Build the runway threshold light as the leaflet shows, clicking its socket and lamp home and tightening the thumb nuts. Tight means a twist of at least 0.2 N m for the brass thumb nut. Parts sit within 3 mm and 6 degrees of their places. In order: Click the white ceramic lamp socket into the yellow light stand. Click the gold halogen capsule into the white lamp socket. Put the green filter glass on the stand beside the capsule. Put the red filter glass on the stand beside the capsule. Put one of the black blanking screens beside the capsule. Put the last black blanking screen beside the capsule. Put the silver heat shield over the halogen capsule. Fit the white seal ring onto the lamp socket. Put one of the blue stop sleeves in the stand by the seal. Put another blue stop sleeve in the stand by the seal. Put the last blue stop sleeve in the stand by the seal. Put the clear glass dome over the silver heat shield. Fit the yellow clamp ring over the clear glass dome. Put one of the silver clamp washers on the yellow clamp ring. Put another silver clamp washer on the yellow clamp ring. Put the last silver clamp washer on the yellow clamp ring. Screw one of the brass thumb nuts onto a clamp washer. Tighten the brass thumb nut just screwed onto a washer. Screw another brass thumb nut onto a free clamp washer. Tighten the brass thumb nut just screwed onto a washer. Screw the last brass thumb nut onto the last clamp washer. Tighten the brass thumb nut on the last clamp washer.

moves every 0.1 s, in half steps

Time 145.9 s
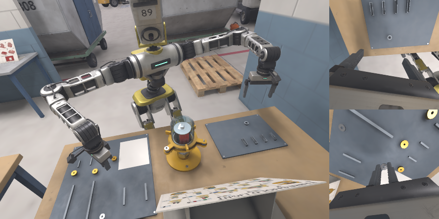C539 R423651347500600499420500559018e370587396 L605629420500600500401500515110e600574492

R585462546501480498500e523484473
R585462546502480501500e527476471
R582464547502480501500e535476463
R582464547500480500500e539476463
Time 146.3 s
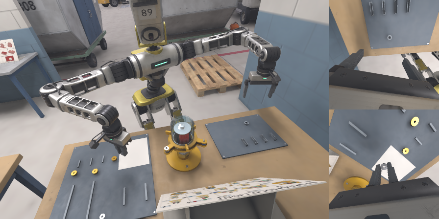C539 R442643357499600500411500546018e376583389 L605629420500600500401500515110e600574492

R584464548501480498500e544472461
R584462548501480498500e552470460
R582462547501480498500e560464461
R583462545500480500500e566464462
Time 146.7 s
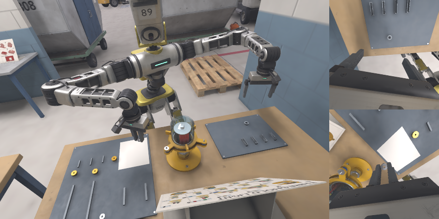C539 R460634367500600499405500532018e387576380 L605629420500600500401500515110e600574492

R585462546500482500500e577466463
R584462548503482499500e579464468
R582462547503480499500
R585462546501480498500
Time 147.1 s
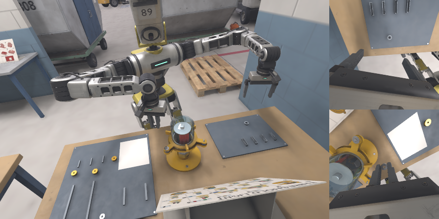C539 R479626378500600500402500518018e405568373 L605629420500600500401500515110e600574492

R586468548500480500500
R584478548500480500500
R579496543501480498500e588480496
R570512539501482498500
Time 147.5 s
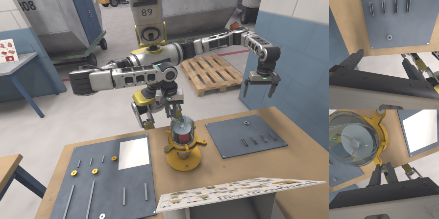C539 R497623388500600500400500502018e425562370 L605629420500600500401500515110e600574492

R547520526498488499500
R526522514
R511514505501498498500
hold
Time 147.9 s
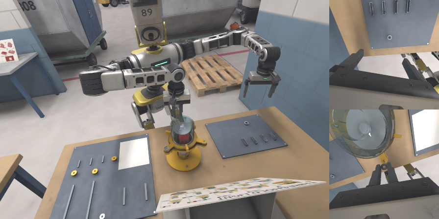C539 R502626391500600500400500498018e434563370 L605629420500600500401500515110e600574492

hold
hold
R500514500
R498528499
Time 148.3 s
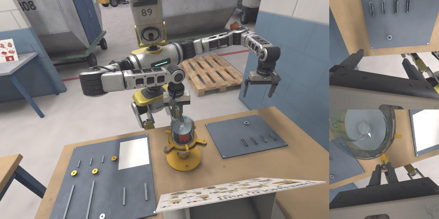C539 R502628390500600500400500498018e433563370 L605629420500600500401500515110e600574492

R498532499
R498528499
R500526500
R500520500
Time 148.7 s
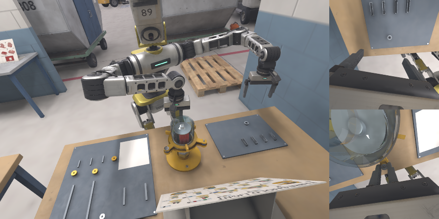C539 R502634390500600500400500498018e434567369 L605629420500600500401500515110e600574492

R500512500
hold
hold
hold
R500504500
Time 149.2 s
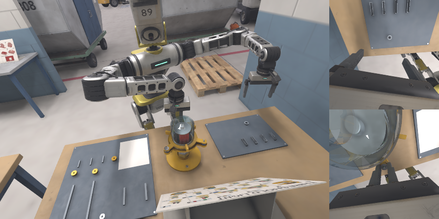C539 R502635390500600500400500498018e434567369 L605629420500600500401500515110e600574492

R499510497500500500511
hold
hold
hold
R500496500
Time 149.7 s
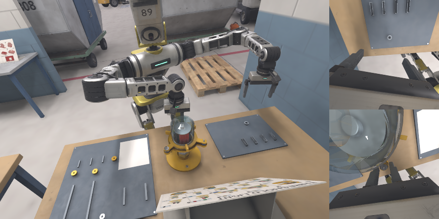C539 R502637390500600500400500498029e434568368 L605629420500600500401500515110e600574492

R500482500
R500464500
R494440495500504500500
R488420488500508500500e476460513
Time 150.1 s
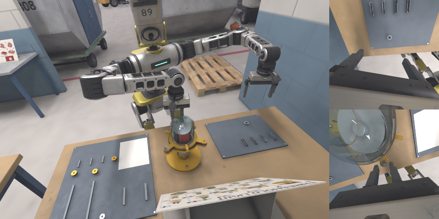C539 R501629390500600500400500499029e432565369 L605629420500600500401500515110e600574492

R482406481500510500500
R479406475500512500505
R464430459500522500500
R449462443500530500500
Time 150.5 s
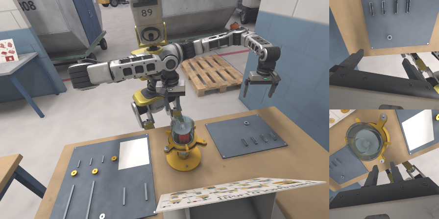C539 R496610383501600500401501511034e424558372 L605629420500600500401500515110e600574492

R440492435500534500500
R439514432501536503500e438516505
R441532433501536503500e443520504
R441544433500536500500
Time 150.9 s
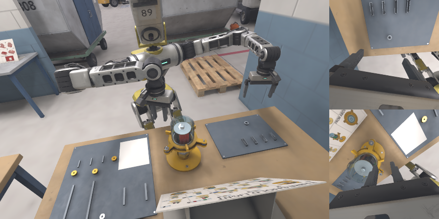C539 R482612369500600500407500537034e410561373 L605629420500600500401500515110e600574492

R438552434498534499500
R438554434499534502500
R441552433499536502500
R441552433498536499500
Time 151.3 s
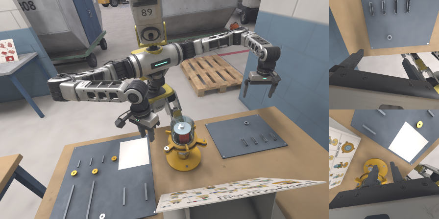C539 R469623354500600500420500560034e400569374 L605629420500600500401500515110e600574492

R439552432500536500500
R441552433500534500500e473518510
R441554433500534500500
R440552435498536499500
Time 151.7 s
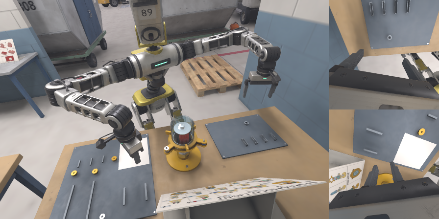C539 R456635339500600501439500580034e394575376 L605629420500600500401500515110e600574492

R438552434497536501500
R439552432499534502500
R441552433500534500500
R441552433500536500500
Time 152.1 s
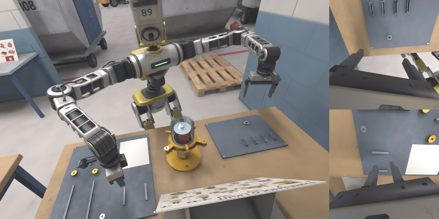C539 R442647325500600500463500593034e393580376 L605629420500600500401500515110e600574492

R441552433498536499500
R443552434497534501500
R445548437499532502500
R453542445500528500500
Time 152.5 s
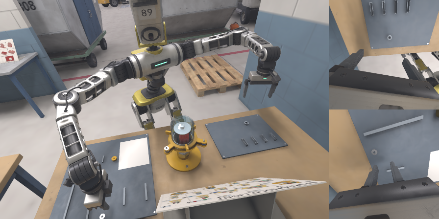C539 R429658310500600500489500599034e398585373 L605629420500600500401500515110e600574492

R464532459498522499500
R478522472498514499500
R489510486498506499500
R497502497499502502500
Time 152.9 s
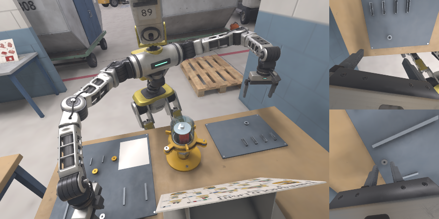C539 R423663304501600500501500600034e403590371 L605629420500600500401500515110e600574492

hold
R503500499500500500500
R500500500
R500502500
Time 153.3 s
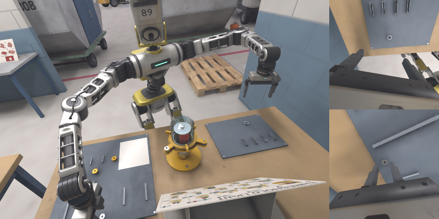C539 R423663304500600500501500600034e403590371 L605629420500600500401500515110e600574492

R499516502
R501532503
R501534503
R500526500
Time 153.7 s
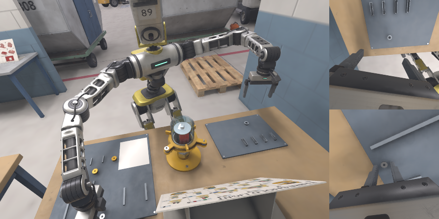C539 R423669304500600500501500600034e404592370 L605629420500600500401500515110e600574492

R500514500
R500504500
hold
R500500500500500500466
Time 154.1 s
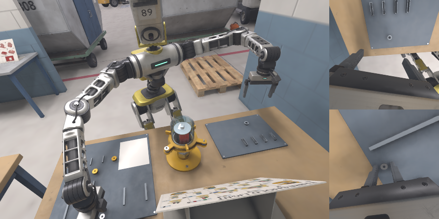C539 R423670304500600500501500600034e405593370 L605629420500600500401500515110e600574492

R500500500
hold
hold
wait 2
R500488500
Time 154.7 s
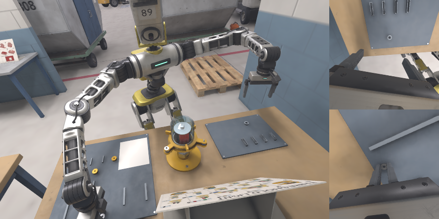C539 R423671304500600500501500600018e405593370 L605629420500600500401500515110e600574492

R504474502e492480503
R525456514500502500500e486468502
R547446526500504500500e482460505 Le500500500
R567442536500506500500
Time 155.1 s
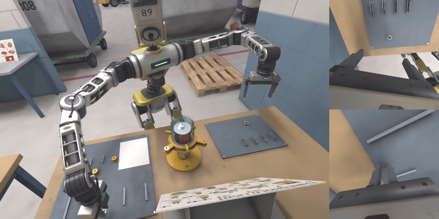C539 R428662307500600500502500600018e402587371 L605629420500600500401500515110e600574492

R577444542502508501500
R583444545502508501500
R583444545500508500500
R583444545501508498500
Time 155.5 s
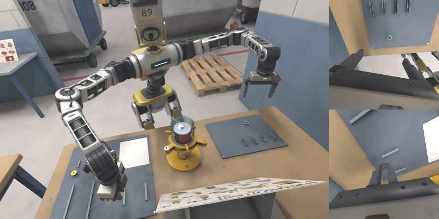C539 R446649316500600499508501600018e402580372 L605629420500600500401500515110e600574492

R583444545501506498500
R584446543500506500500
R584446543500508500500
R583444545502508501500e542464495
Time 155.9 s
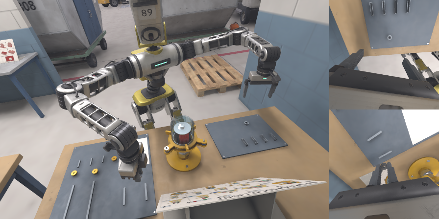C539 R464637326500600499514501599018e408574370 L605629420500600500401500515110e600574492

R583444545502508501500
R583444545500506500500
R583446545501506498500
R583446545501508498500
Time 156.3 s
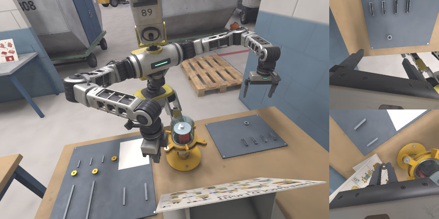C539 R483625336500600500519500598018e419567369 L605629420500600500401500515110e600574492

R581446544500508500500
R584444543500508500500
R584446543500508500500e571466513
R585456546500506500500
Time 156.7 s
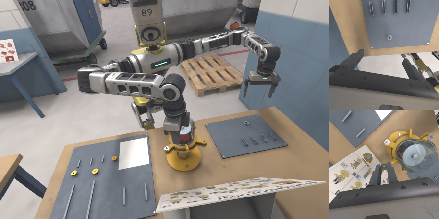C539 R501613346500600500525500597018e434560371 L605629420500600500401500515110e600574492

R588470547500506500500
R585504546500508500500
R577536542500508500500
R562562533501506498500
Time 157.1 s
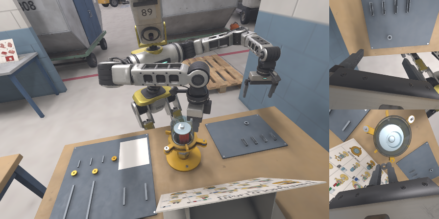C539 R519613356499600500531500595018e450559374 L605629420500600500401500515110e600574492

R546572524499504497500
R529562513
R516542508
R505520503
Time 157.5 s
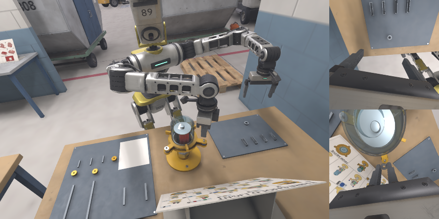C539 R527625359500600500532500595018e456565374 L605629420500600500401500515110e600574492

hold
hold
hold
R500514500
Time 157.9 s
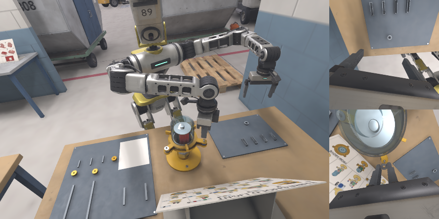C539 R527626360500600500532500595018e456566374 L605629420500600500401500515110e600574492

R502528501
R503532499
R501528498
R500524500
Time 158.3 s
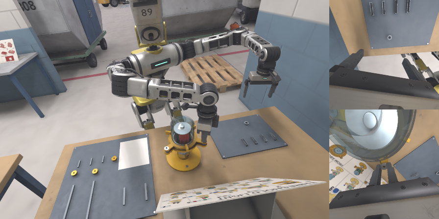C539 R527633359500600500532500595018e457569373 L605629420500600500401500515110e600574492

R500520500
R500512500
hold
hold
R500506500
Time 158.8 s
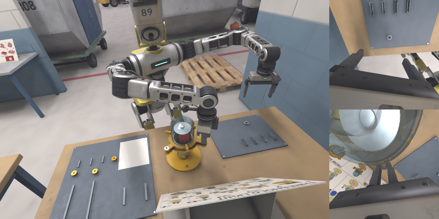C539 R527635359500600500532500595018e457570373 L605629420500600500401500515110e600574492

R500510500500500500512
hold
hold
R500500500
R500498500
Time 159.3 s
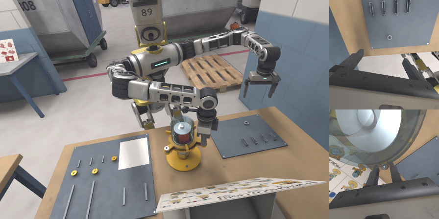C539 R527637360500600500532500595030e457571373 L605629420500600500401500515110e600574492

R498482499
R498462499
R492436498e490464507
R481416498500498500500e481452509
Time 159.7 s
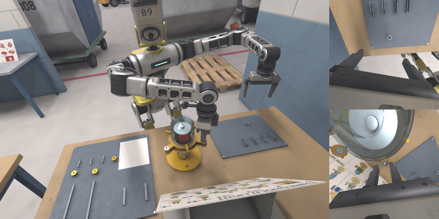C539 R526628359500600500532500595030e456566374 L605629420500600500401500515110e600574492

R470404497500494500500
R463402498502492501510
R443414495502488501500
R418436495500484500500
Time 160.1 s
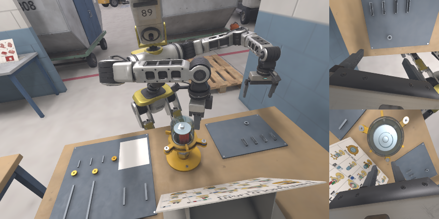C539 R518608359500600500526500597040e447557375 L605629420500600500401500515110e600574492

R400464491500482500500
R393492493499480502500
R393518493501480503500
R396532492502480501500
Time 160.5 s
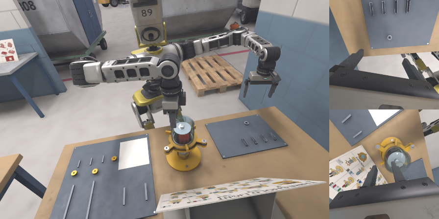C539 R495605357500600500512500599040e424557373 L605629420500600500401500515110e600574492

R399542491500480500500e403526504
R400546493499480502500e406528512
R401546494502480501500e409536515
R402548492502482501500
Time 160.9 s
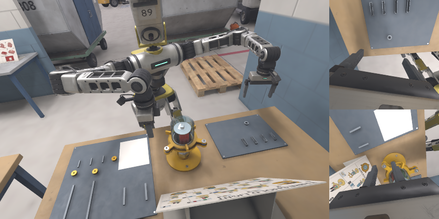C539 R473614356501600500496500600040e403564375 L605629420500600500401500515110e600574492

R400548491500482500500
R400546493499482502500
R401546494501480503500
R402546492502480501500
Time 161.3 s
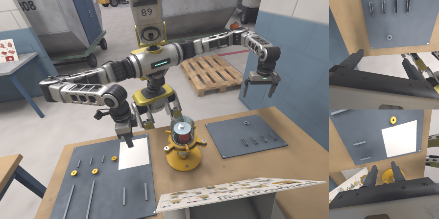C539 R451625354500600500482500598040e384574383 L605629420500600500401500515110e600574492

R402546492500482500500
R400548493499482502500
R400548493499480502500
R402546492500480500500
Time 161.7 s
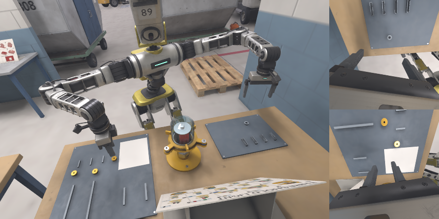C539 R429635353500600500468500595040e370584395 L605629420500600500401500515110e600574492

R402546492500480500500
R402546492500480500500e469536558
R400546491500482500500e472534555
R402546492499482502500e480532548
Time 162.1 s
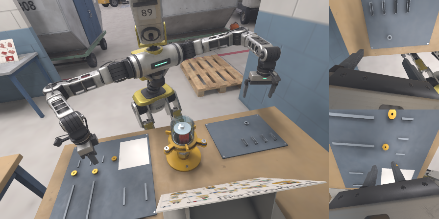C539 R407646351501600500454501589040e362592408 L605629420500600500401500515110e600574492

R401546494499480502500e484524543
R402546492500480500500
R406544494500482500500
R417538494499484502500
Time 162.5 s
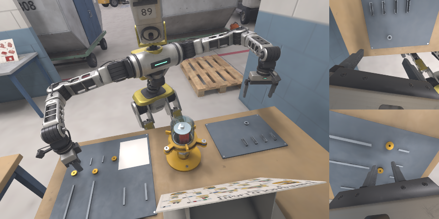C539 R385656350501600500442500582040e359596417 L605629420500600500401500515110e600573492

R436528495499486502500
R458520496499490502500
R481510498
R496502500
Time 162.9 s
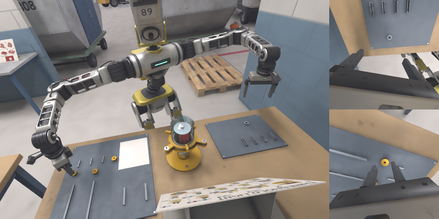C539 R375661349500600500436500577040e359596419 L605629420500600500401500515110e600574492

R500500500
hold
hold
R500508500500492500500
R499516502500484500500e500506500
